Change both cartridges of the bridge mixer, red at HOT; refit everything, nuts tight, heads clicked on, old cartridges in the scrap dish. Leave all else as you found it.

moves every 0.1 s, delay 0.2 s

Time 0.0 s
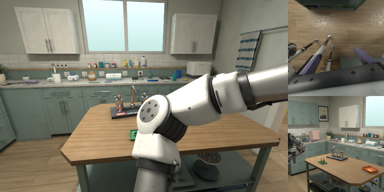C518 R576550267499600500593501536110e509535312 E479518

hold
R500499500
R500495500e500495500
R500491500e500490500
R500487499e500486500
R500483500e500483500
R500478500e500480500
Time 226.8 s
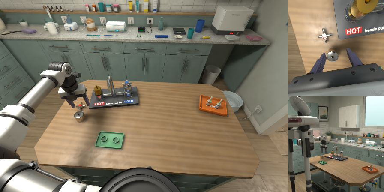C546 R413634360500600500598500519066e410579268 E496546

R496504494499499500500
hold
hold
hold
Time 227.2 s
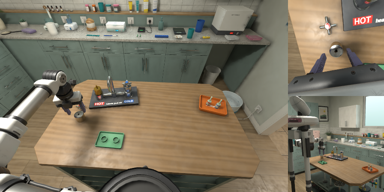C546 R410638353500600500598500521066e409581261 E496546

hold
R501509500
R501519500
R501521500
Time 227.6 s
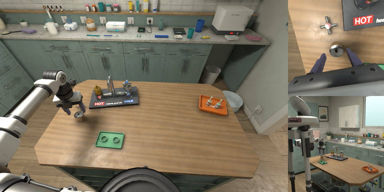C546 R410638353500600500598500521066e409581262 E496546

R500517500
R500510500
R500504500
hold
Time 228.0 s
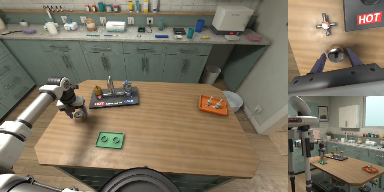C546 R410647353500600499598500521066e409585262 E496546

R500500500501500500476
hold
hold
hold
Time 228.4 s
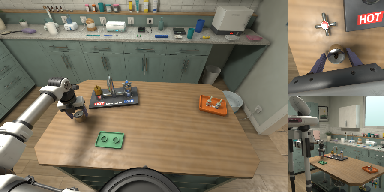C546 R410647353500600500598500521063e409585261 E496546

hold
hold
R500500500500500500491
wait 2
R500494500
R500486500
R502473504
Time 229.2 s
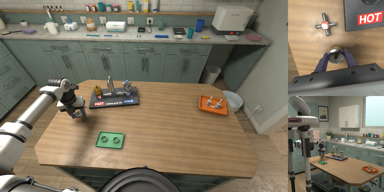C546 R410647353500600500598500521049e409585261 E496546

R506463511
R511458521499500500500
R514459528
R518462534
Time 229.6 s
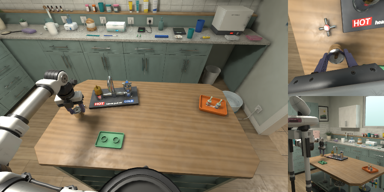C546 R411636355500600501598500521049e409580263 E496546

R520466538
R522471542
R522476543
R521482541
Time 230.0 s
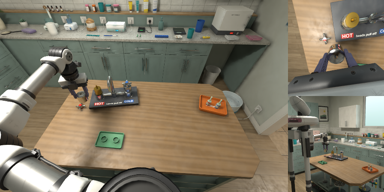C546 R419620370500600500598500521049e414571278 E496546

R519489536
R514499526
R508506515
R502506506
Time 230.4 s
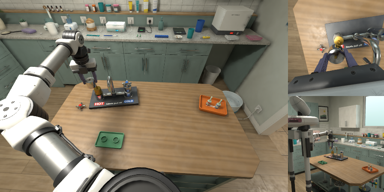C546 R428612387500600500598500521049e423566296 E496546

hold
R500500500
hold
R500501500
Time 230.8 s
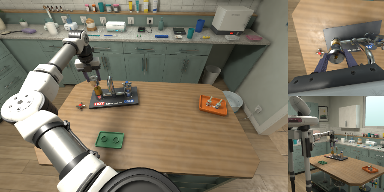C546 R430613391500600500598500521049e426567300 E496546

R500507500
R500514500
R500520500
R500522500
R500522500
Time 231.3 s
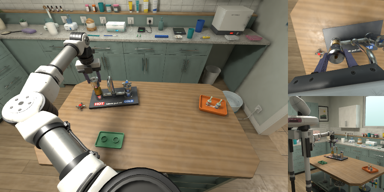C546 R430616391500600500598500521049e426568300 E496546

R500520500
R500519500
R500517500e499513499
R500513500
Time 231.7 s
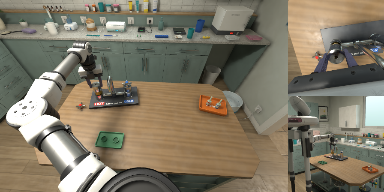C546 R430626391500600500598500521049e425573299 E496546

R500509500
R500504500
hold
hold
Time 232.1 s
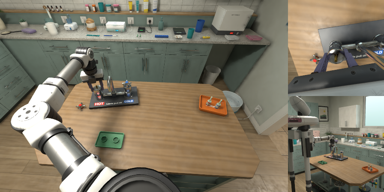C546 R430632391500600500598500521049e425577299 E496546

R500502500500500499514
hold
hold
hold
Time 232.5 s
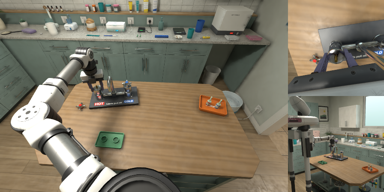C546 R430632391500600501598500521049e424577299 E496546

hold
hold
hold
hold
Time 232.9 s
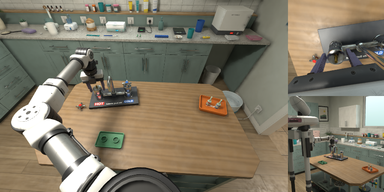C546 R430632391500600500598499521063e424578299 E496546

hold
R500494500
R500488500
R500481500
R499477499500499501489
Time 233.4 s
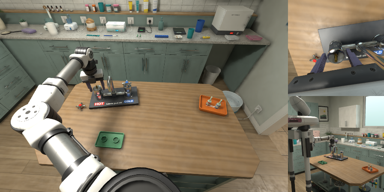C546 R430631391501600500598499521063e424577299 E496546

R493476495499494500500
R485478489500488500500
R473486482500485500500
R464496476500485500500
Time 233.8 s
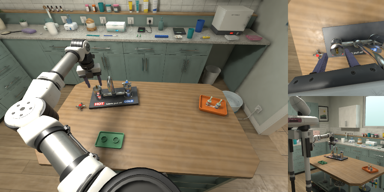C546 R428621389500600500596500527052e424572299 E496546

R461508475500484500500
R464519476500484500500
R470531480500485500500
R477538484500485499500
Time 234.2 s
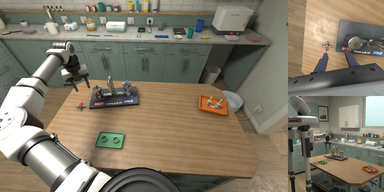C546 R413621380500600500587500549052e419571290 E496546

R486538490500485499500
R492534495500485500500
R497525498500485500500
R499517499500486500500
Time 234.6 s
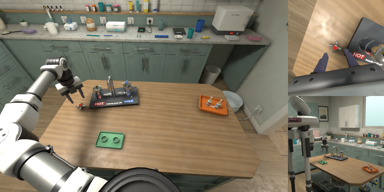C546 R404637374501600500574499568052e415579283 E496546

R499509500500491500500
hold
hold
hold
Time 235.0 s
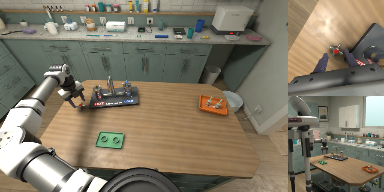C546 R404643373500600500561499579052e415583282 E496546

hold
R501509500
R501519500
R500522500
R500519500
R500511500
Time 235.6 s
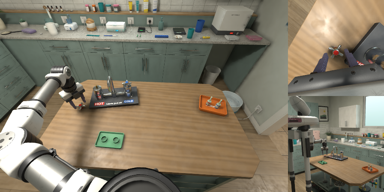C546 R404647373500600500562499579052e415584282 E496546

hold
hold
R500500500500500500472
hold
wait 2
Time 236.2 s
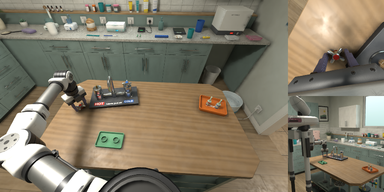C546 R404652373500600500562500579052e415587282 E496546

hold
hold
hold
hold
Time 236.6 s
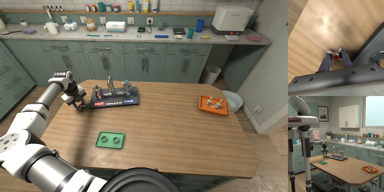C546 R404652373500600500562500579033e415587282 E496546

R500494500
R501486500
R503475502
R506465504
R512459509
R519458513
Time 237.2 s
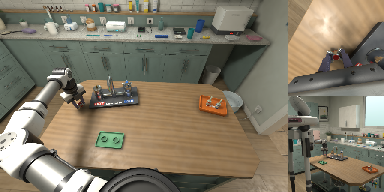C546 R404646374500600500562500579033e415584282 E496546

R525461516
R527465518
R530469520
R532473521
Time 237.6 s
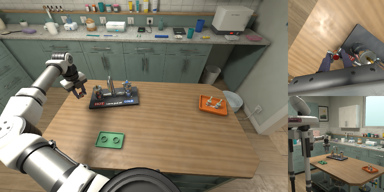C546 R412629379500600500562499579033e417575287 E496546

R530481520
R526490518
R517500512
R509506506
